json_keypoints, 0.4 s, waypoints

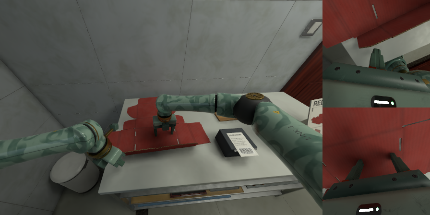R 533 -49 815, -1 0 -100, 7 -100 0, 79. L 374 144 852, 2 -24 -97, -52 -83 20, 0. Base. Head -4 41. Camera 175 -6 1315, 75 -6 -66, -8 -100 0
{"right": {"points": [533.8, -49.2, 934.8, 529.4, 0.1, 814.8, 536.3, -98.6, 814.8]}, "left": {"points": [371.5, 173.6, 968.2, 369.2, 135.9, 853.9, 379.6, 152.5, 849.9]}, "base": [0.0, 0.0, 0.000], "head": [-0.077, 0.719]}

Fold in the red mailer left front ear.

{"right": {"points": [533.0, -50.2, 922.8, 527.2, -0.7, 802.9, 534.5, -99.7, 802.8]}, "left": {"points": [403.3, 191.7, 958.1, 400.7, 153.5, 843.9, 411.0, 170.2, 839.9]}, "base": [0.2, 0.0, -0.001], "head": [-0.080, 0.718]}
